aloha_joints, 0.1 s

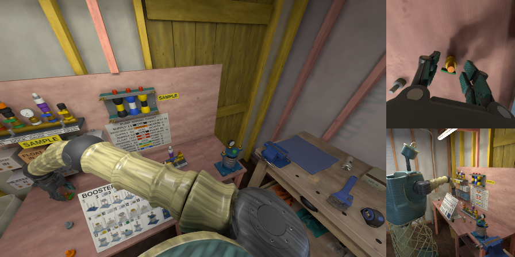R joints 95 -16 19 38 -21 -59 -6, 948 127 62, -1 -1 -100, 58 -82 1, 56. Torso joints 756. Base. Head -49 35. Camera 108 -67 822, 53 -62 -58, -76 -65 0
[1.657, -0.281, 0.335, 0.661, -0.375, -1.038, -0.107, 0.50, 0.756, 0.000, 0.000, 0.000, -0.859, 0.618]

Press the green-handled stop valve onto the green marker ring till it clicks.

[1.656, -0.282, 0.335, 0.659, -0.375, -1.039, -0.108, 0.14, 0.756, 0.000, 0.000, 0.000, -0.858, 0.619]
